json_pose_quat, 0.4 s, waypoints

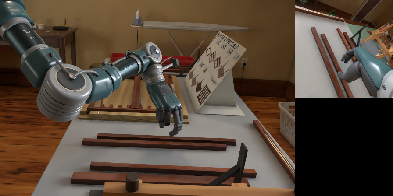R 508 -314 65, 0 0 -100, 27 -96 0, 37, tips 15 21 124, 23 73 125, 6 74 126, -10 40 66, -22 39 60. Base. Camera 166 -991 464, 34 86 -38, 93 -35 5
{"arm": {"position": [0.508, -0.314, 0.065], "rotation": [0.000, -0.990, -0.138, 0.000], "gripper": 0.037, "thumb": [0.015, 0.021, 0.124], "index": [0.023, 0.073, 0.125], "middle": [0.006, 0.074, 0.126], "ring": [-0.010, 0.040, 0.066], "little": [-0.022, 0.039, 0.060]}, "base": [0.000, 0.000, 0.000]}

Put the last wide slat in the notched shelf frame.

{"arm": {"position": [0.438, -0.448, 0.061], "rotation": [-0.002, -0.993, 0.121, 0.000], "gripper": 0.038, "index": [0.023, 0.073, 0.126], "ring": [-0.010, 0.040, 0.065]}}
